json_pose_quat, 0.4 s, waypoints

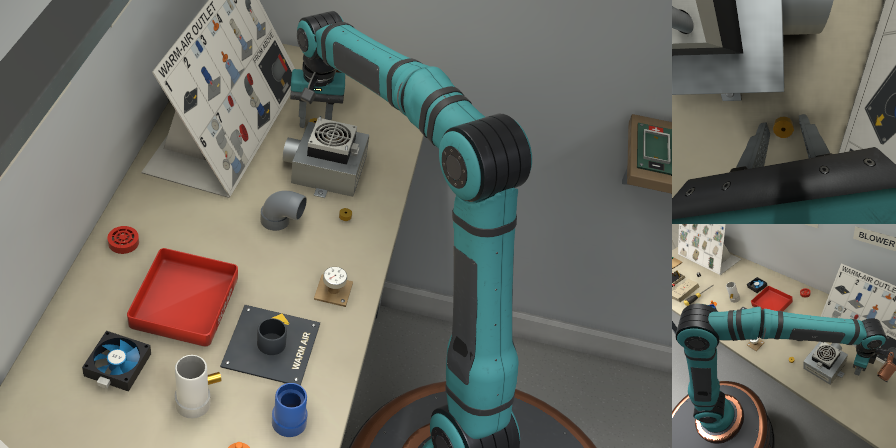R 536 -510 14, 0 0 -100, 97 23 0, 42. Camera 187 1046 1326, 12 -69 -71, -96 -25 8
{"arm": {"position": [0.536, -0.510, 0.014], "rotation": [0.000, 0.622, 0.783, 0.001], "gripper": 0.042}}

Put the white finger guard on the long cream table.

{"arm": {"position": [0.535, -0.509, 0.015], "rotation": [0.001, 0.621, 0.784, 0.001]}}
